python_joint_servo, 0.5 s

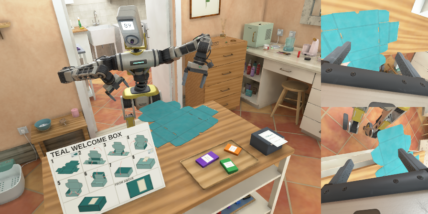R joints 92 57 -80 117 126 -90 36, 309 -148 210, -36 38 -85, -36 79 50, 110. L joints 128 50 -119 82 126 -80 -143, 508 262 288, 14 -32 -94, 16 -93 34, 110. Torso joints 434. Base. Camera 1596 -107 800, -86 14 -49, 19 98 -6
right.servo_j([1.599, 1.003, -1.390, 2.041, 2.204, -1.575, 0.624])
right.gripper.move(0.110)
left.servo_j([2.241, 0.878, -2.070, 1.429, 2.198, -1.394, -2.501])
left.gripper.move(0.110)
torso.move(0.434)
base.move(0.000, 0.000, 0.000)

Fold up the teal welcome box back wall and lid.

base.move(0.005, 0.000, 0.034)
